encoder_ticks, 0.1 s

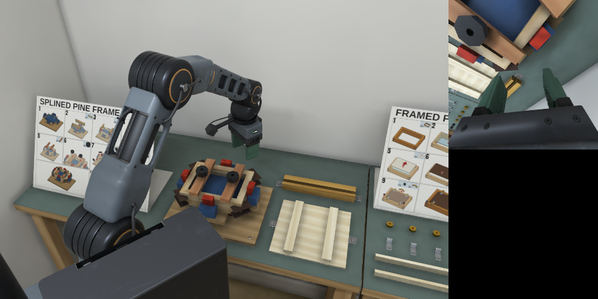R joints 67 36 90 0 54 -156, 258 -467 170, 0 1 -100, 100 -3 0, 59. Torso joints 572. Base. Camera -496 62 882, 68 -41 -61, -55 -84 -4
2812,2462,3068,2052,2665,276,59,572,0,0,2048

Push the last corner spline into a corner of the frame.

2765,2431,3048,2055,2717,272,59,572,0,0,2048
